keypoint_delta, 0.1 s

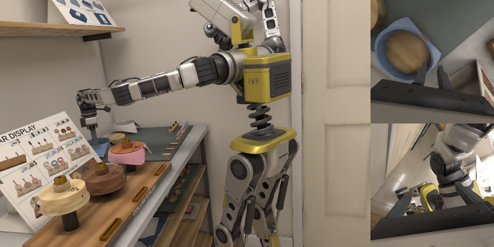R 266 74 1396, 65 64 -40, 29 -70 -65, 110. L -456 374 1259, 1 100 0, 36 0 -93, 26. Base. Camera 467, -3 26 97, 99 11 0

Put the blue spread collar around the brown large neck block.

R500500500 L500518500500500500500500500 B500500500
